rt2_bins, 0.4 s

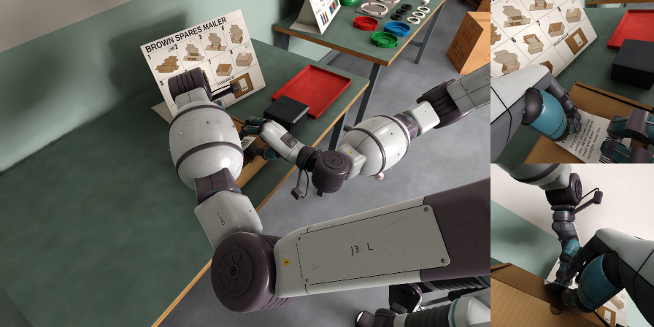R 628 36 903, 83 -1 -55, 55 -6 83, 21, tips 22 36 153, 30 77 154, 6 77 155. L 721 27 883, -28 -11 -95, -73 67 14, 0, tips 23 -47 154, 30 -61 154, 6 -56 150. Base. Camera 228 577 1540, 41 -54 -74, -80 -60 0

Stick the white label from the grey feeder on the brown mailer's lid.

0 122 128 128 128 128 128 216 128 129 128 128 128 128 128 128 128 128 128 128 128 128 128 255 128 128 128 128 128 128 128 128 128 128 128 128
